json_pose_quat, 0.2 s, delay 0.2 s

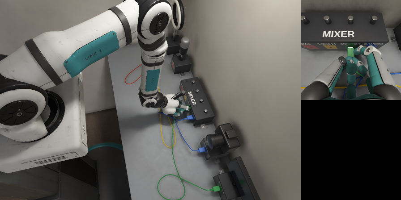R 557 148 48, 72 0 -70, -56 -59 -58, 16, tips 0 17 123, 24 -8 146, 2 10 147, 13 -17 91, -4 0 145. Base. Camera 291 -269 936, 11 49 -87, 97 -23 0
{"arm": {"position": [0.557, 0.148, 0.048], "rotation": [0.176, -0.822, 0.417, -0.347], "gripper": 0.016, "thumb": [0.000, 0.017, 0.123], "index": [0.024, -0.008, 0.146], "middle": [0.002, 0.010, 0.147], "ring": [0.013, -0.017, 0.091], "little": [-0.004, 0.000, 0.145]}, "base": [0.000, 0.000, 0.000]}

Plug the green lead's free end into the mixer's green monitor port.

{"arm": {"position": [0.565, 0.148, 0.050], "rotation": [0.182, -0.817, 0.415, -0.356], "gripper": 0.015, "thumb": [0.000, 0.019, 0.121], "middle": [0.005, 0.004, 0.145], "ring": [0.013, -0.017, 0.093], "little": [-0.009, 0.001, 0.145]}, "base": [0.000, 0.000, -0.001]}
